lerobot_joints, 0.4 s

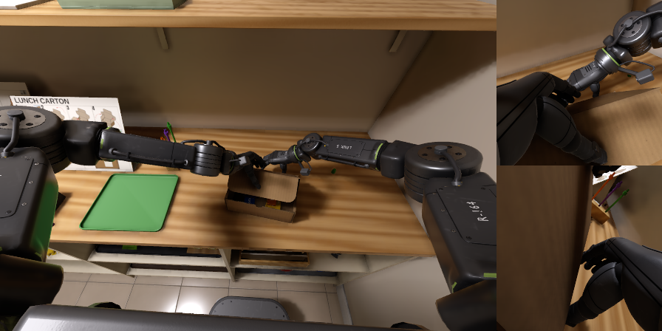R joints 81 28 -115 67 -35 32 107, 579 -68 61, 3 13 -99, 24 96 14, 70, tips 12 -2 104, 18 80 105, 3 81 105, -11 81 102, -23 82 89. L joints 93 38 -115 117 36 -32 115, 476 -16 179, -14 -60 -79, -98 17 5, 77, tips 13 6 104, 17 -83 106, 3 -83 105, -11 -83 102, -24 -83 89. Torso joints 846. Base. Head 3 50. Camera 131 4 631, 64 3 -77, 5 -100 0
{"right_j1.pos": 80.8, "right_j2.pos": 27.8, "right_j3.pos": -114.7, "right_j4.pos": 67.5, "right_j5.pos": -35.3, "right_j6.pos": 31.7, "right_j7.pos": 106.7, "right_grip.pos": 87, "right_thumb_x.pos": 12.3, "right_thumb_y.pos": -2.2, "right_thumb_z.pos": 104.4, "right_index_x.pos": 17.9, "right_index_y.pos": 80.4, "right_index_z.pos": 105.5, "right_middle_x.pos": 2.9, "right_middle_y.pos": 80.9, "right_middle_z.pos": 104.8, "right_ring_x.pos": -10.6, "right_ring_y.pos": 81.1, "right_ring_z.pos": 102.0, "right_little_x.pos": -23.2, "right_little_y.pos": 81.6, "right_little_z.pos": 89.1, "left_j1.pos": 93.0, "left_j2.pos": 37.6, "left_j3.pos": -114.5, "left_j4.pos": 116.9, "left_j5.pos": 36.5, "left_j6.pos": -32.4, "left_j7.pos": 115.4, "left_grip.pos": 95, "left_thumb_x.pos": 13.3, "left_thumb_y.pos": 6.5, "left_thumb_z.pos": 104.1, "left_index_x.pos": 17.4, "left_index_y.pos": -83.2, "left_index_z.pos": 105.7, "left_middle_x.pos": 3.3, "left_middle_y.pos": -82.8, "left_middle_z.pos": 105.2, "left_ring_x.pos": -10.5, "left_ring_y.pos": -83.2, "left_ring_z.pos": 102.3, "left_little_x.pos": -23.5, "left_little_y.pos": -82.6, "left_little_z.pos": 88.7, "t1.pos": 845.7, "forward.pos": 0.0, "left.pos": 0.0, "turn_left.pos": 0.0, "pan.pos": 3.1, "tilt.pos": 50.0}

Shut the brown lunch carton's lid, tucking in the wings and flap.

{"right_j1.pos": 80.7, "right_j2.pos": 27.7, "right_j3.pos": -114.6, "right_j4.pos": 67.2, "right_j5.pos": -35.2, "right_j6.pos": 31.9, "right_j7.pos": 106.6, "right_grip.pos": 87, "right_thumb_x.pos": 12.5, "right_thumb_y.pos": -2.3, "right_thumb_z.pos": 104.3, "right_index_x.pos": 17.9, "right_index_y.pos": 80.3, "right_index_z.pos": 105.5, "right_middle_x.pos": 2.9, "right_middle_y.pos": 80.7, "right_middle_z.pos": 104.8, "right_ring_x.pos": -10.6, "right_ring_y.pos": 81.2, "right_ring_z.pos": 102.0, "right_little_x.pos": -23.3, "right_little_y.pos": 81.2, "right_little_z.pos": 89.5, "left_j1.pos": 76.5, "left_j2.pos": 40.5, "left_j3.pos": -106.7, "left_j4.pos": 117.2, "left_j5.pos": 8.9, "left_j6.pos": -36.1, "left_j7.pos": 120.6, "left_grip.pos": 91, "left_thumb_x.pos": 11.7, "left_thumb_y.pos": 2.3, "left_thumb_z.pos": 104.9, "left_index_x.pos": 17.4, "left_index_y.pos": -83.6, "left_index_z.pos": 105.9, "left_middle_x.pos": 3.4, "left_middle_y.pos": -82.4, "left_middle_z.pos": 105.1, "left_ring_x.pos": -10.5, "left_ring_y.pos": -82.8, "left_ring_z.pos": 102.2, "left_little_x.pos": -23.5, "left_little_y.pos": -82.6, "left_little_z.pos": 88.8, "t1.pos": 845.6, "forward.pos": 0.0, "left.pos": 0.1, "turn_left.pos": 0.0, "pan.pos": 3.1, "tilt.pos": 50.0}
